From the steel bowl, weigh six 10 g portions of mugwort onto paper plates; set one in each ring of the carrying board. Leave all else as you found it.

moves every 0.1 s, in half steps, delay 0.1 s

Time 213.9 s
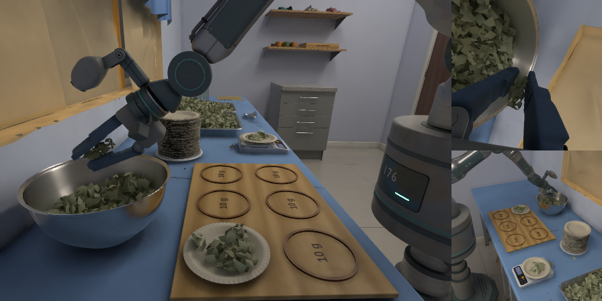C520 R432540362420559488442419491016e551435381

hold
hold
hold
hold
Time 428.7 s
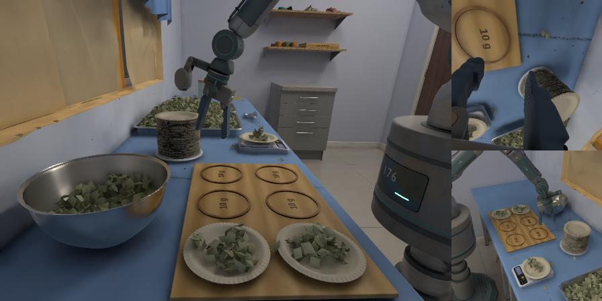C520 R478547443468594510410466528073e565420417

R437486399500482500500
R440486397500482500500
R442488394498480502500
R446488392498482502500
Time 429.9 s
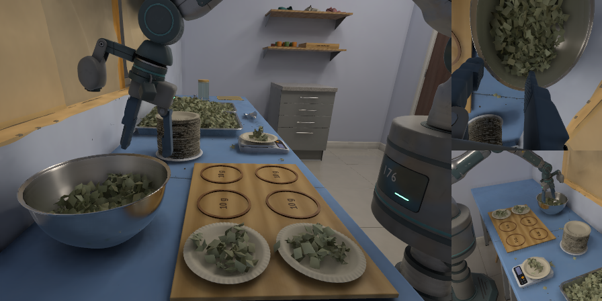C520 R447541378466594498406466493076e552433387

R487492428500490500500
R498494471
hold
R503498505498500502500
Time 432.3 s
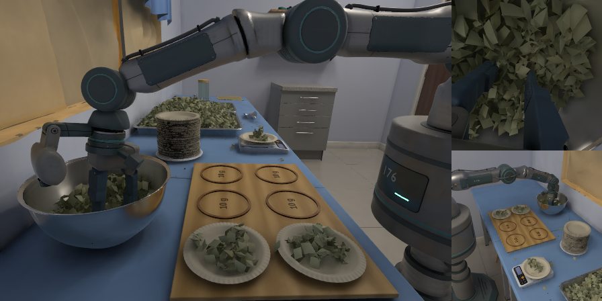C520 R439574361487598484435480426043e538483382

R508510503
R508508503500500500482
R508508503
R505506503
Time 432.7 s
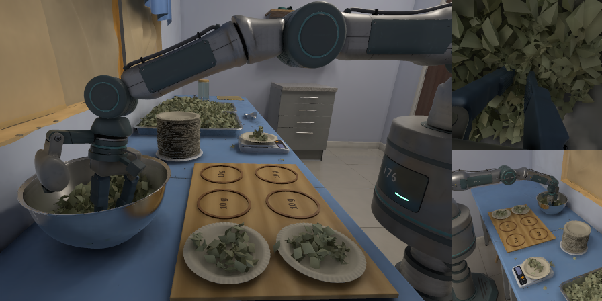C520 R439577361487598485435480427014e538484382

R505504503
R506498500499500501500
R504472499494500505500
R504444499488500511500
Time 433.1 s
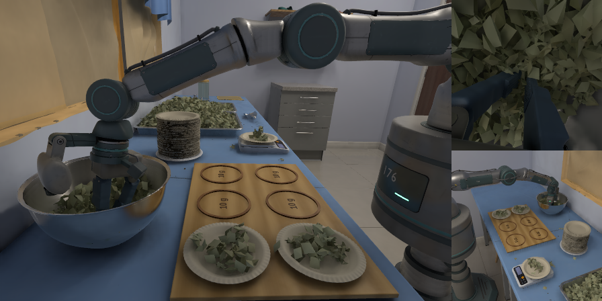C520 R439578361487598484435479427012e538484383

R501424499486500515500
R500426500486502515500
R496440501494514514500
R493456504501526516500
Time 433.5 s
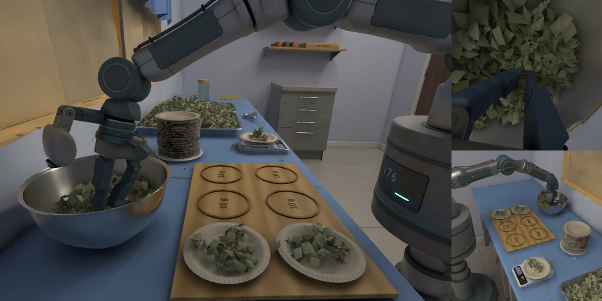C520 R439567361478595476437468429012e540465385

R493462501504534518500
R493464502502534521500
R492462501499532523500
R492464501498530523500
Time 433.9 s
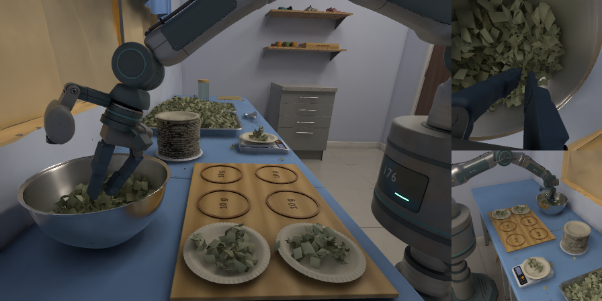C520 R437559362462591482429459443012e544452383

R492462502494530524500
R492462502492528526500
R492462503489526526500
R491462501486524527500
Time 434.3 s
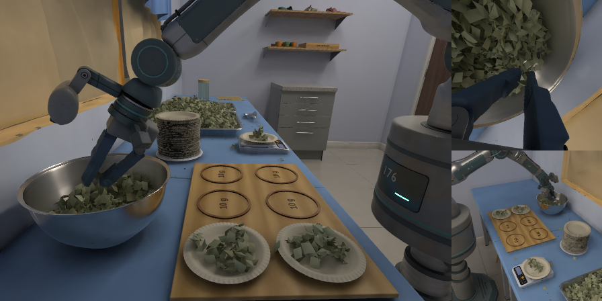C520 R435552362445583488426445460012e548442381

R491460501483522528500
R492462499481520528500
R491462502478518527500
R493464503478516526500
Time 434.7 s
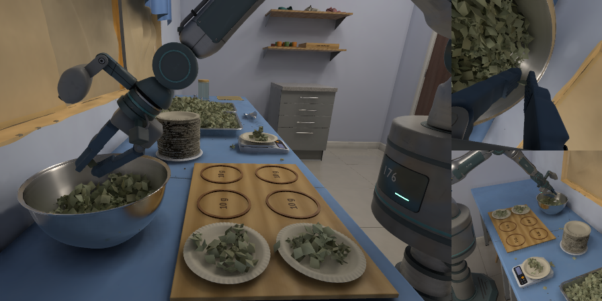C520 R433544361429569489433429478012e550437380

R495474503484510517500
hold
hold
hold
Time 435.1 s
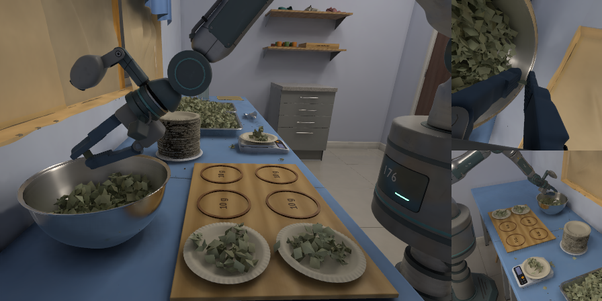C520 R432540361420559488441419492012e551435381

R502496500
hold
hold
R502496502
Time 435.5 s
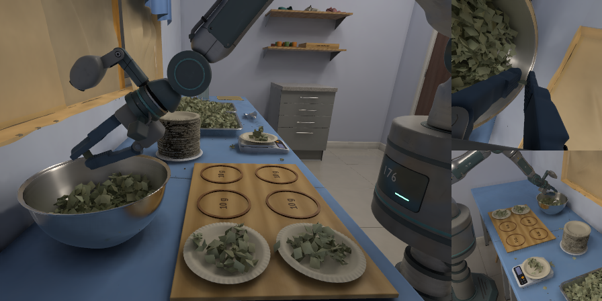C520 R432540361420559488441419491012e551435380

hold
hold
hold
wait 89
R512500502502500488500
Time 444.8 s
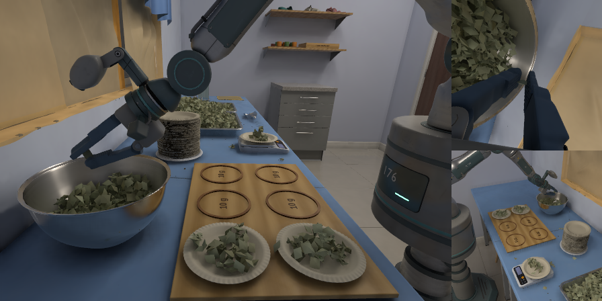C520 R432540362420559488441419491012e551435381

R520504503504500474500
R526502504505500468500
R526502504505500466500
R526502504505500466500
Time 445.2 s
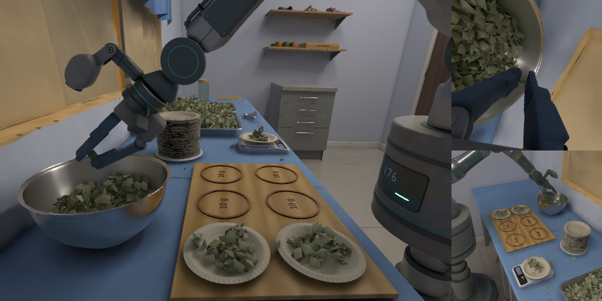C520 R435541362429570489431428490012e552434381

R526502504505500466500
R526504504505500466500
R526502504505500464500
R526502504505500464500
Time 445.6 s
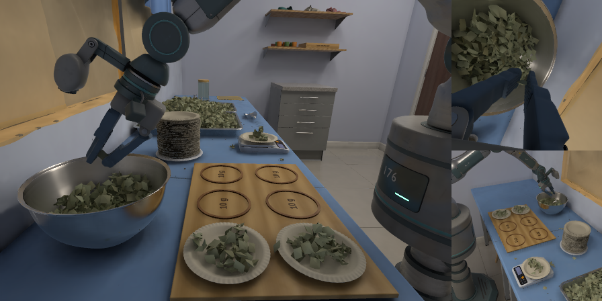C520 R439542363447584492416446487012e552434381

R526502504505498468507
R518506501503486480500
R509510497501472492515
R503514496500464498500
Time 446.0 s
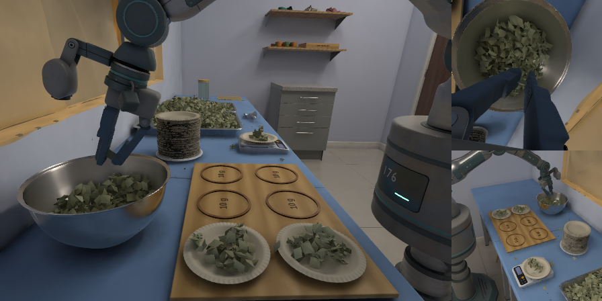C520 R443543363466594494408465483013e549439381

R501514496500464500507
R501514496498464499500
R501514496498464499507
R500512496500464500500
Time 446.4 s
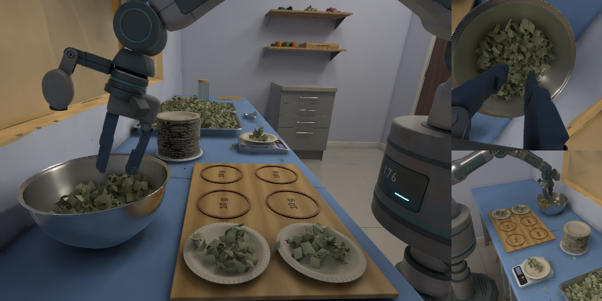C520 R444547362470594486414467461034e547442383

R503516495500464500509
R501516494500464500500
R502516497498462499511
R503516497498462499500
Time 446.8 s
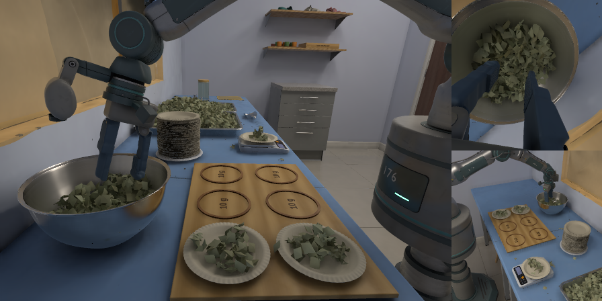C520 R443550361474594479427467440050e545447384

R503516497499464501511
R503520494499464501500
R502524496500464500500
R503534498500464500500
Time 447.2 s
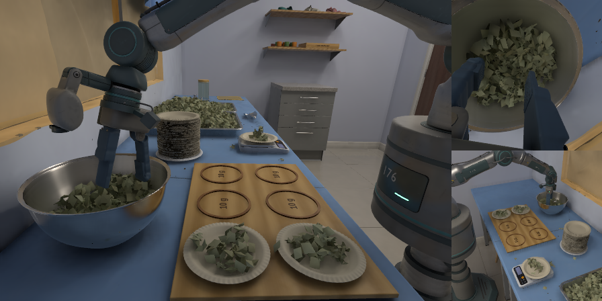C520 R443554360480594473445467424072e543454386

R503540498500466500500
R505552497500476500500
R502562495500486500500
R494564476
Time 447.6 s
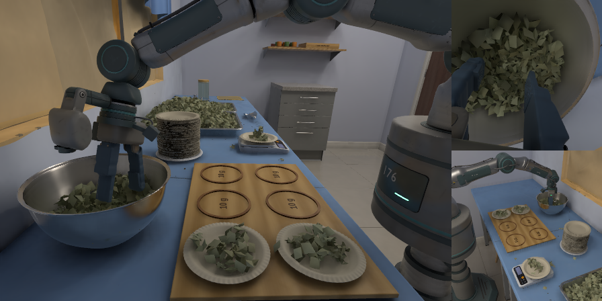C520 R443563360487595470463468413072e540465387

R487558458
R484538450
R484520455
R488506464498500501485
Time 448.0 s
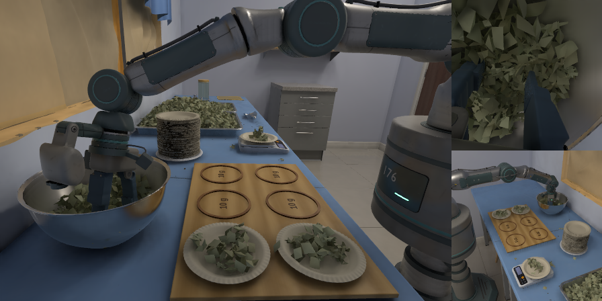C520 R441574353489595470465468412072e538482383

R499504481
R507500501498500501470
R511498513
R512502515499500503483
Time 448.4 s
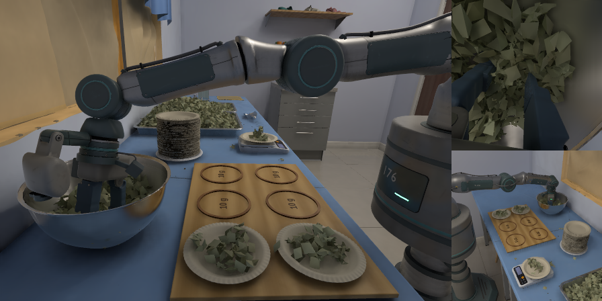C520 R439575349489595470465468412044e539495381

R512506515
R511508513500500500483
R510510513
R510512513
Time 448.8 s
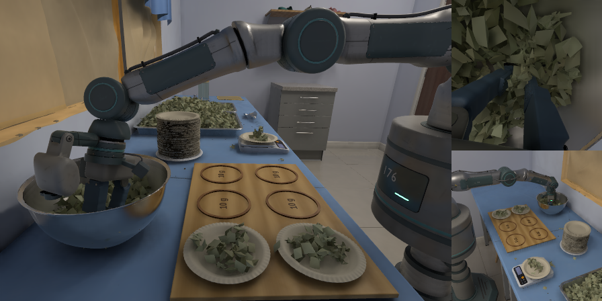C520 R440577352488595470465467412014e538487383

hold
hold
hold
hold
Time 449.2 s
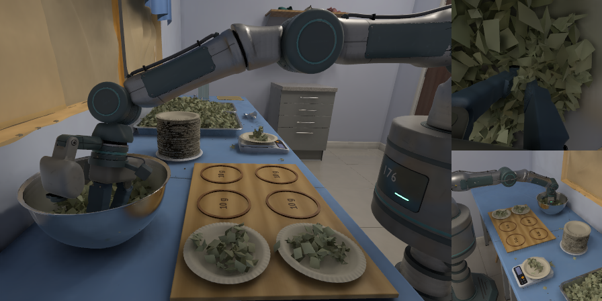C520 R441579353489595470465467412012e538487383

hold
hold
hold
R507498502
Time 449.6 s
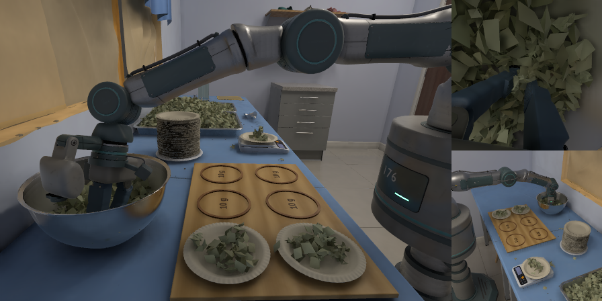C520 R441579353489595470465468412012e538487383

R509498501
hold
hold
hold
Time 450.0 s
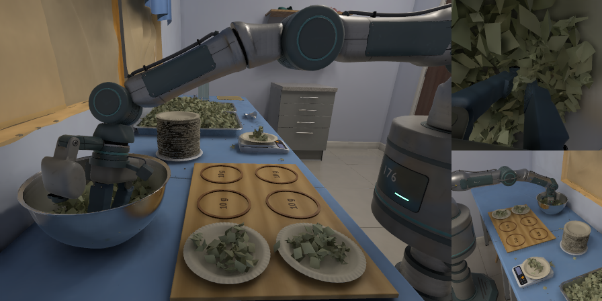C520 R441579353489595470465467412012e538485383

hold
hold
R504470500493500503500
R504442499486500508500
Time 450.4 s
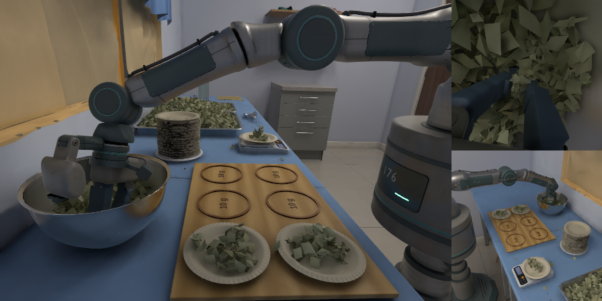C520 R441579353489595470465468412012e538485383

R502418499482500509500
R502424499483504507500
R497442503491516506500
R496464506504528505500
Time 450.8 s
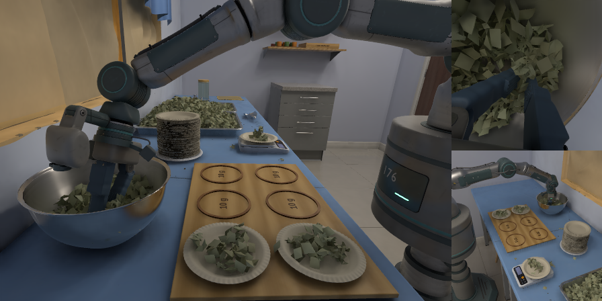C520 R441566353484590460466457416012e539470386

R495474509509534505500
R496474509510536506500
R494474513508536509500
R493474512507536510500
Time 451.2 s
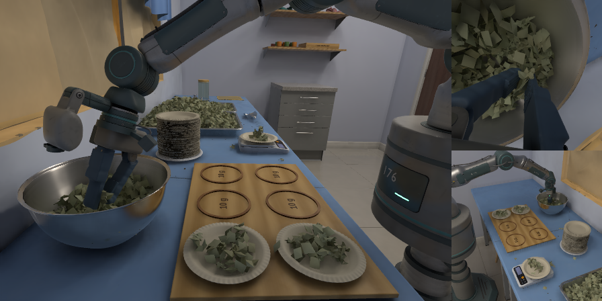C520 R439561354473591468451458424012e541458385

R493474511504534512500
R492474509502534514500
R494474511501532516500
R495474512500532516500
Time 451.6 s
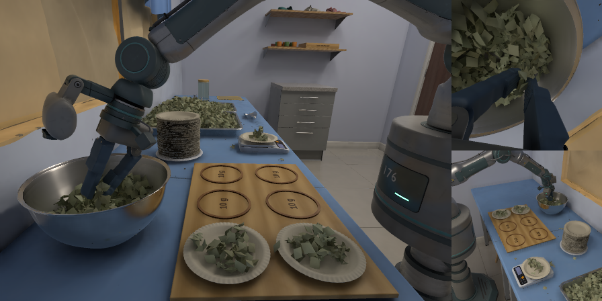C520 R438556356459588478437455436012e545448382

R494472511496530518500
R493474510492528519500
R494474510490526520500
R492472511489526519500
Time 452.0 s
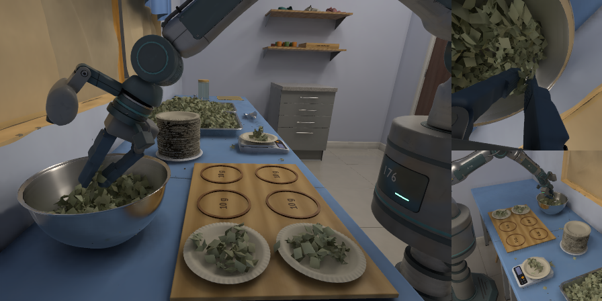C520 R436551358445582486431446452012e548442380

R493472510489524519500
R494472510485522520500
R494472511482522521500
R494472511481520521500
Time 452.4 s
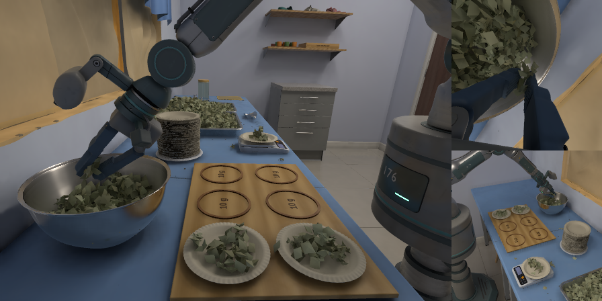C520 R434546360433573489433433469012e550438380

R493472511478518521500
R493472511479516520500
R497482507485510513500
hold
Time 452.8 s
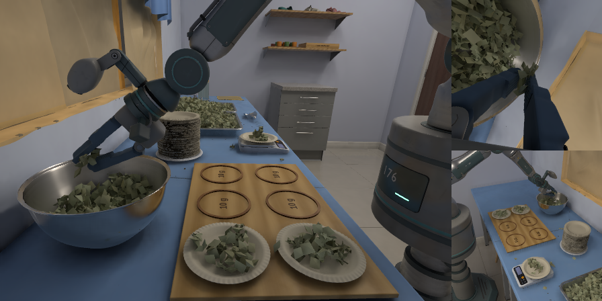C520 R432541361422561488440421488012e551435380

hold
hold
hold
hold
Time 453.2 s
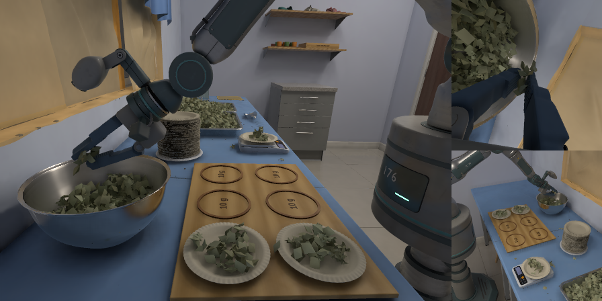C520 R432540362420559488442419491012e551435381

R502496500
R500496500
hold
hold
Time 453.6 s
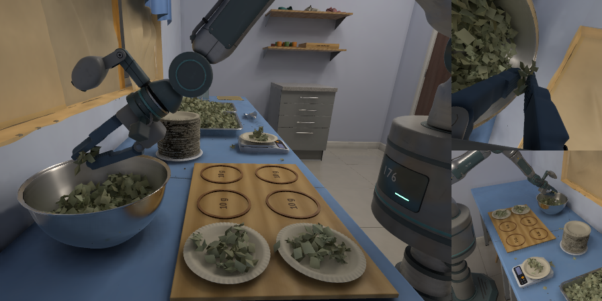C520 R432540362420559488442419491012e551435381

hold
hold
hold
hold
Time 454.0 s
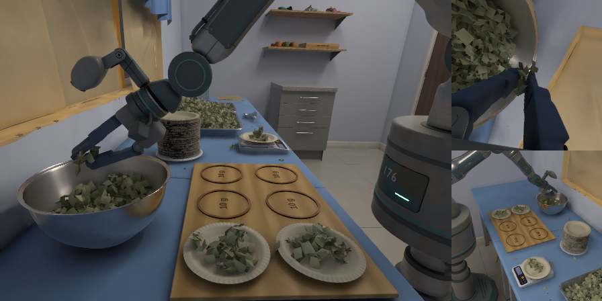C520 R432540362420559488442419491012e551435381

hold
hold
hold
hold
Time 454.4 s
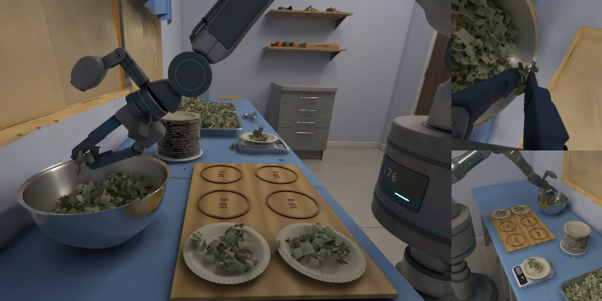C520 R432540362420559488442419491012e551435381

hold
hold
hold
hold
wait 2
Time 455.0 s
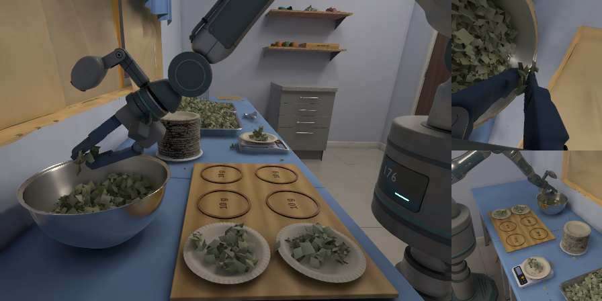C520 R432540362420559488442419491012e551435381

hold
hold
hold
hold
hold
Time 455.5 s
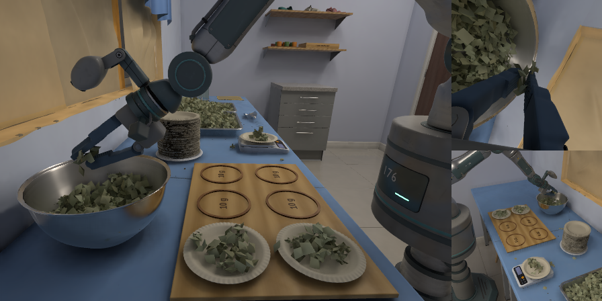C520 R432540362420559488442419491012e551435381

hold
hold
hold
hold
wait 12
